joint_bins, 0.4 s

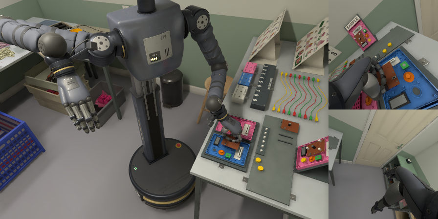R joints 53 124 -32 139 104 -58 31, 330 -370 1265, 0 0 -100, 100 0 0, 96, tips 15 -12 123, 21 106 124, 4 106 125, -13 107 122, -28 104 102. L joints 4 29 -43 112 -14 -85 80, 427 190 843, 4 -1 -100, -85 -53 -3, 2, tips 18 -34 106, 19 -57 108, 7 -45 62, -10 -42 56, -22 -42 51. Torso joints 825. Base. Camera 900 -399 1740, -65 33 -68, 51 86 -7

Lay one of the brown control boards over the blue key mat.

128 128 127 128 128 128 128 255 128 128 128 128 128 128 128 128 128 128 128 128 128 128 128 127 122 123 122 121 128 132 0 128 128 128 128 128 128 128 128 128 128 128 128 128 128 128 128 128 128 128
